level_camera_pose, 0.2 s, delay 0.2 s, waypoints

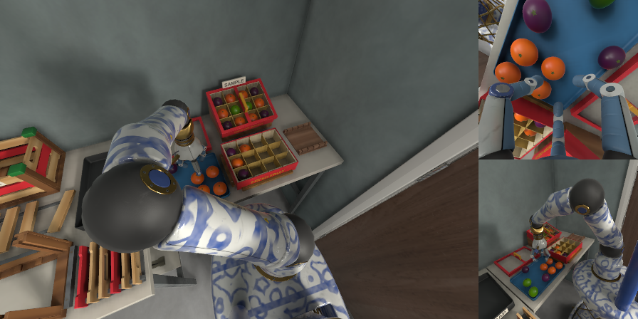R -164 584 367, 1 100 0, -46 0 89, 55, tips 0 -35 146, 31 17 146, -31 18 147. Base. Head -16 56. Camera 672, 0 83 56, 100 0 0
R459646342501600500454500589055t500500500i500500500m500500500 B500500500 E500500

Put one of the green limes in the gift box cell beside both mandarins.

R438646328500600500454500589054 E499500
